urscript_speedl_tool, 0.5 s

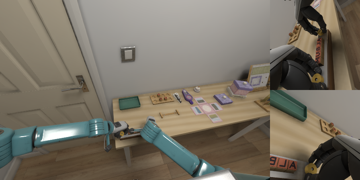R 82 623 298, 0 100 0, 31 0 95, 22, tips 14 29 123, 24 66 125, 6 66 124. L -76 623 264, 0 100 0, -75 0 -66, 21, tips 16 -30 124, 24 -63 125, 7 -67 125. Base. Head -11 44. Camera 668, 0 70 71, 100 0 0

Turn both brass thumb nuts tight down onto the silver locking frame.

speedl(in_tool([-0.001, -0.001, 0.000, 0.02, 0.00, -1.86]), a=5) # right
rq_move(173) # right
set_thumb([0.000, -0.008, 0.000]) # right
set_index([0.000, 0.005, 0.000]) # right
set_middle([0.000, 0.005, 0.000]) # right
speedl(in_tool([-0.002, -0.004, -0.001, 0.00, 0.00, -1.79]), a=5) # left
rq_move(167) # left
set_thumb([-0.001, 0.013, 0.000]) # left
set_index([0.000, -0.009, 0.002]) # left
set_middle([0.000, -0.008, 0.000]) # left
set_base([0.000, 0.000, 0.000])
set_head([0.00, 0.00])
